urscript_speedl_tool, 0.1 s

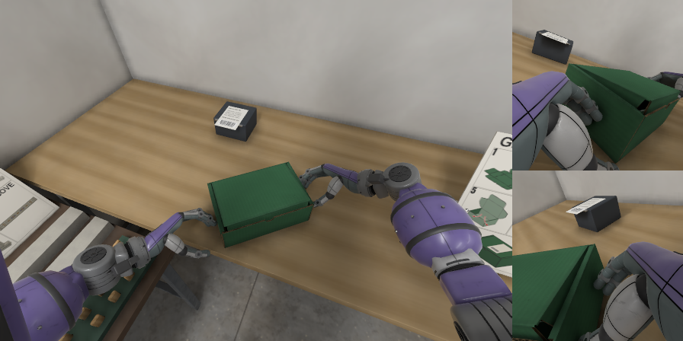R 137 522 367, -73 65 -21, -27 2 96, 59, tips 12 10 125, 21 84 125, 4 84 126, -13 85 122. L -115 534 248, 86 50 -1, -11 17 -98, 58, tips 15 -9 124, 21 -80 125, 4 -85 125, -13 -85 122. Base. Camera 570, 0 76 65, 100 0 0

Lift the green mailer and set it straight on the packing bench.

speedl(in_tool([0.007, -0.030, -0.042, -0.02, 0.03, 0.43]), a=5) # right
rq_move(94) # right
set_thumb([0.015, 0.003, -0.004]) # right
set_index([0.000, 0.000, 0.000]) # right
set_middle([0.000, 0.000, 0.000]) # right
set_ring([0.000, 0.000, 0.000]) # right
speedl(in_tool([0.032, -0.050, -0.017, -0.37, 0.20, -0.17]), a=5) # left
rq_move(86) # left
set_thumb([0.000, 0.000, 0.000]) # left
set_index([0.000, 0.000, 0.000]) # left
set_middle([0.000, 0.000, 0.000]) # left
set_ring([0.000, 0.000, 0.000]) # left
set_base([0.000, 0.000, 0.00])
